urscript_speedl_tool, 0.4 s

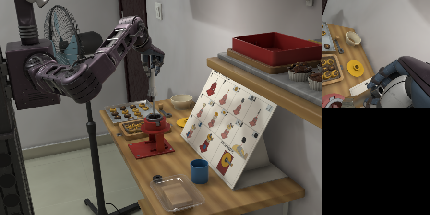R -53 380 1324, 1 100 1, 61 -1 79, 12, tips 13 25 104, 21 50 106, 5 50 106, -8 36 47, -18 35 43. Base. Camera 666, -2 36 93, 100 6 0

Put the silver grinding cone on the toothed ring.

speedl(in_tool([0.001, 0.001, 0.004, -0.06, -0.03, -0.22]), a=5)
rq_move(255)
set_thumb([0.000, 0.000, 0.000])
set_index([0.000, 0.000, 0.000])
set_middle([0.000, 0.000, 0.000])
set_ring([0.000, 0.000, 0.000])
set_little([0.000, 0.000, 0.000])
set_base([0.000, 0.000, 0.000])
